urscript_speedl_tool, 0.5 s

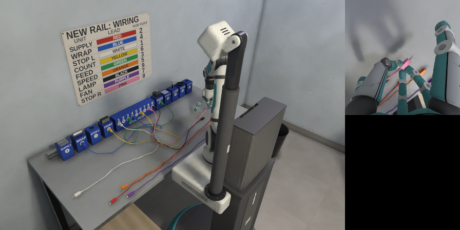R 253 914 1426, 11 99 11, 61 2 -79, 9, tips 0 -12 146, 100 -32 139, 7 11 147, -7 10 146, -100 -33 139. Base. Camera 969, 0 57 82, 100 -1 0

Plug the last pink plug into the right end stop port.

speedl(in_tool([0.027, -0.015, -0.034, 0.03, -0.01, -0.08]), a=5)
rq_move(255)
set_thumb([0.000, 0.000, 0.000])
set_index([-0.015, 0.004, 0.008])
set_middle([0.000, 0.000, 0.000])
set_ring([0.000, 0.000, 0.000])
set_little([0.017, 0.006, 0.010])
set_base([0.000, 0.000, 0.000])
